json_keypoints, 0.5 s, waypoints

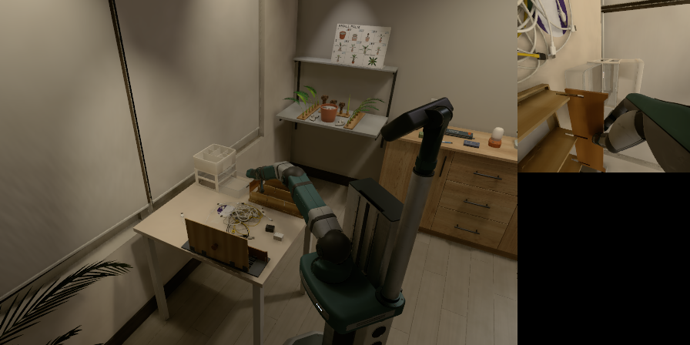R 43 -841 116, -51 -55 -66, 69 -72 7, 0, tips 16 39 124, 17 53 126, 6 45 63. Base. Camera 602 769 1151, -29 -81 -51, -94 33 0
{"arm": {"points": [104.3, -775.1, 195.2, 36.0, -833.9, 115.3, 49.7, -848.3, 116.7], "thumb": [16.5, 39.3, 124.3], "index": [17.0, 53.1, 125.6], "middle": [6.3, 44.7, 63.2]}, "base": [0.0, 0.0, 0.000]}

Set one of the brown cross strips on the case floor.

{"arm": {"points": [101.3, -776.8, 177.9, 33.9, -836.0, 97.7, 47.6, -850.6, 99.4], "thumb": [18.7, 51.4, 120.2], "index": [18.7, 41.1, 121.0], "middle": [6.3, 44.8, 63.1]}, "base": [0.1, 0.0, 0.000]}
